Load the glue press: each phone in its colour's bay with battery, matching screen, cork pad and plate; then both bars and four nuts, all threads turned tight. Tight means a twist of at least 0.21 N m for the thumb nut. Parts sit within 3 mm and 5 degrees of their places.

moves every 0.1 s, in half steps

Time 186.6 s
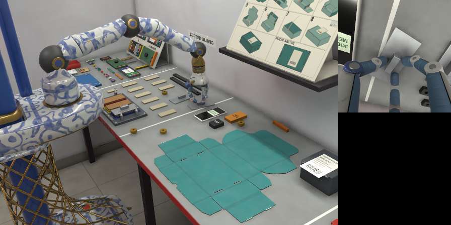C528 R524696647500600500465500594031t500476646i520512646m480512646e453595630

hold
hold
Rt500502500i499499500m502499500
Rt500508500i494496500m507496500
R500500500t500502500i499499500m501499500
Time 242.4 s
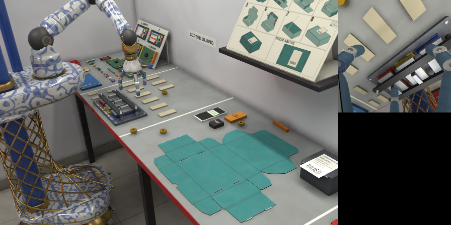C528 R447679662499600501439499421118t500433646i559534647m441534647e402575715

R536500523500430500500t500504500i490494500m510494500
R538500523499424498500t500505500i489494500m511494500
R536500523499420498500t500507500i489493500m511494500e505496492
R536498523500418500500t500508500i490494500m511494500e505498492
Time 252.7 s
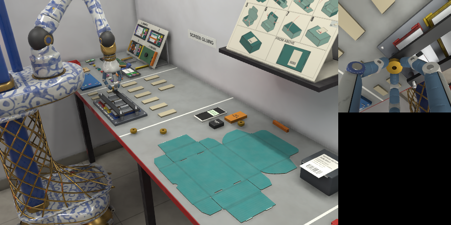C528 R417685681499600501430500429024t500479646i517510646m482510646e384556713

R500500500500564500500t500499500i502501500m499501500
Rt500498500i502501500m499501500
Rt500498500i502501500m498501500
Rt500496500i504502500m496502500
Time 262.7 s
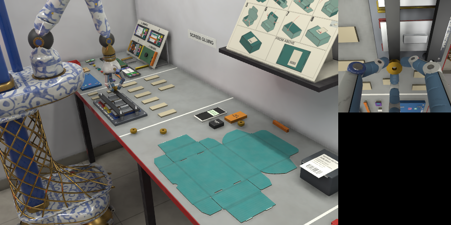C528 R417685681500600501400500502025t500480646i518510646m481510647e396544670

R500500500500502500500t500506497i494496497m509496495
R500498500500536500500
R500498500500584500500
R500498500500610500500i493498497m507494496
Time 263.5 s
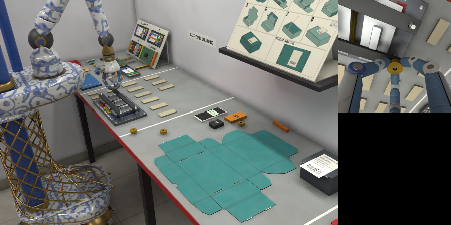C528 R417685681502600500475501597024t500481646i518510646m482511646e394544678

R502498499500614500500
R502498499499614498500e488504538
R502498499499616498500
R502498499499614498500
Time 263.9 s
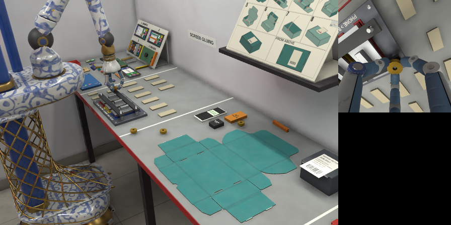C528 R417685681501600498559501581024t500481646i518510646m483511646e392545685

R501498497499614498500e488508543
R501498497501616497500
R501498497501616497500
R501498497500614500500i488497495m508492495e485516552
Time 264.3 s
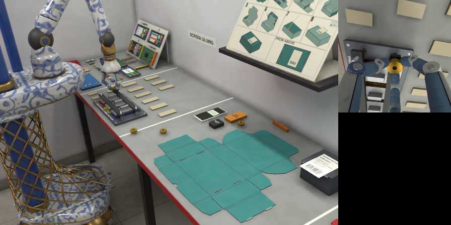C528 R417685681500600498600500506024t500481646i519509646m484511646e390547694

R501498497500616500500
R499498498500616500500
R499498496500616500500
R499498496497616499500
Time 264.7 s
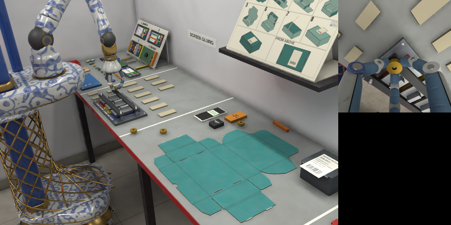C528 R417686681498600499567500426024t500480646i518510646m483510646e388551704

R499498496497616499500e487522541
R499498496500616500500
R499498496500614500500
R497498497500614500500
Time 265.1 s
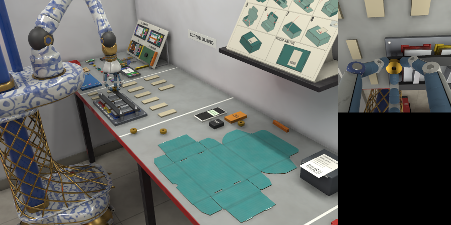C528 R418686681498600500486500401024t500480646i517510646m482509646e386555711

R497498499500616500500i491498496m508494496e489520529
R497498499500616500500t500503499i496499499m504497499
R497498499498614501500t500499500i501500500m501500500
R497498499498580501500i501500500m499500500
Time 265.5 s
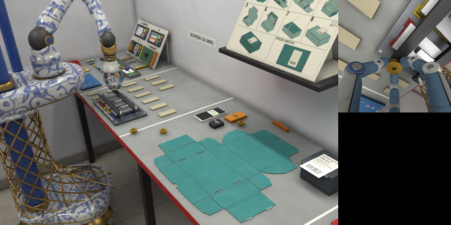C528 R417686681498600501421499439025t500479646i518510646m482510647e384559716

R500500500500534500500t500498500i501501500m499501500
R500500500t500498500i502501500m498500499
Rt500497500i503502500m497501499
Rm497501499
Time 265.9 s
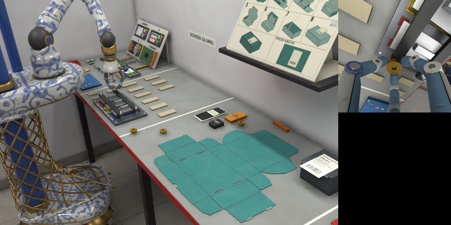C528 R417685681499600501413499451031t500476647i520511646m479511646e384559717

R500500500500498500500t500498500
R500500500500464500500i501501500
R500500500500418500500t500499500i501501500m499501501e502492493
R500498500499392498500t500499500
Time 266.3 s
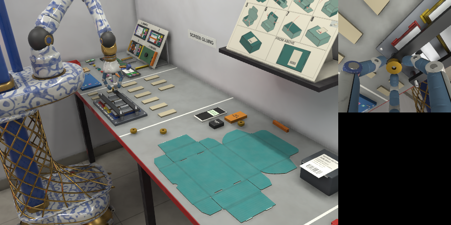C528 R417686681498600501439500420035t500474647i522512646m477512646e384558716

R500498500497386499500
R499500498498384501500
R500500500501384502500
R500500500500384500500e508484474
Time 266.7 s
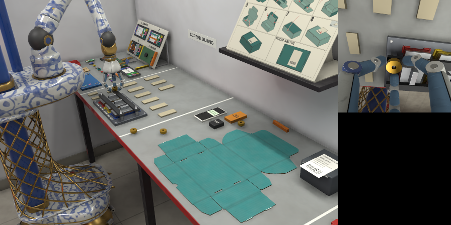C528 R417685681499600499523499403036t500474647i522513646m477513647e386554710

R500500500500384500500
R498500501498384501500
R500498500498384501500
R500498500500384500500
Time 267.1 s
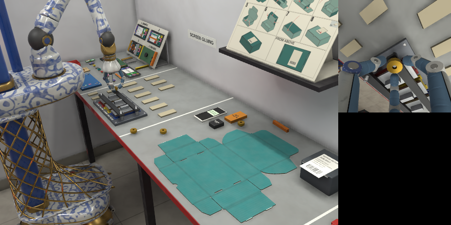C528 R417685681501600498590498456036t500474647i522513646m477513647e387550703

R500500500500386500500
R499500498498384501500e513486459
R500500500498384501500
R500500500499384503500
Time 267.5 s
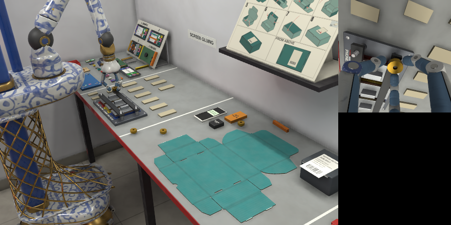C528 R417686681502600498591499542036t500474647i522513646m477513647e390546693

R502498499501384502500
R500500500500386500500
R500500500500386500500
R500500500498386501500
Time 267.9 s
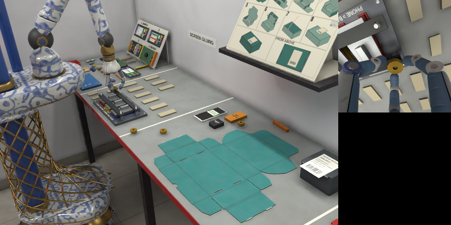C528 R417685681502600500525499597036t500474647i522513646m477513647e393545683

R499500498498386501500
R500500500500386500500e506498475
R500498500500384500500
R500498500498384501500
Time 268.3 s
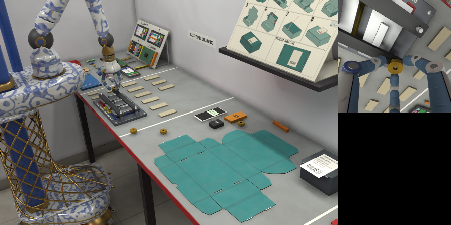C528 R417685681501600502441500581036t500474647i522513646m477513647e394544677

R500500500498384501500t500501500m502500500
R500500500500384500500t500505500i497498501m505498500
R500500500500386500500
R499500498500420500500t500505500i496498500m505497500
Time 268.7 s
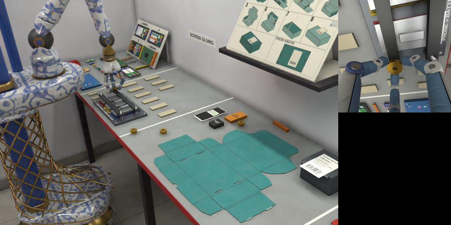C528 R417685681500600502400500510029t500478647i520511647m480512647e396544672

R500500500500468500500t500505500i495497500m504497500
Rt500502499i496498498m504497498
Rt500504498i494497497m507496496
Ri494497496m508496495
R499500498500536500500t500504498i494497497m508496496
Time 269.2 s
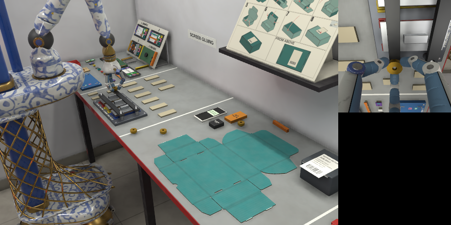C528 R417686681500600502400500503025t500480646i518510646m482510647e396545671

R499498498500584500500t500504498m507496497
R500498500500608500500
R500498500500614500500t500505498i492498497m508494496
R500498500500616500500t500506497i491497496m509493495
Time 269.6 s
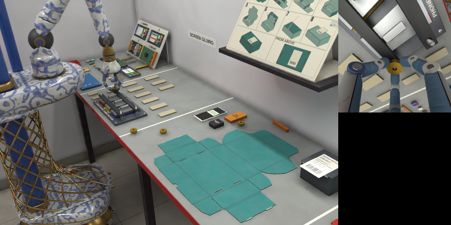C528 R417686681501600501428500570024t500481646i518509646m482511646e395544675

R500498500499614498500i490497496m510492495
R500498500499614498500
R502498499502616499500
R502498499502614499500
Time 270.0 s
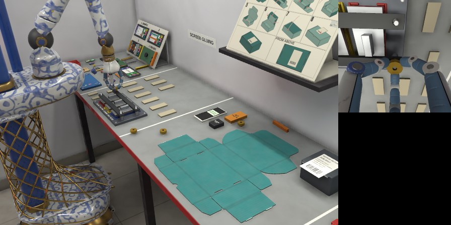C528 R417686681502600500508500600024t500481645i518509646m483511646e394545680

R502498499500616500500m509492495
R502498499500616500500
R501498497499614498500
R501498497499616498500e485510552
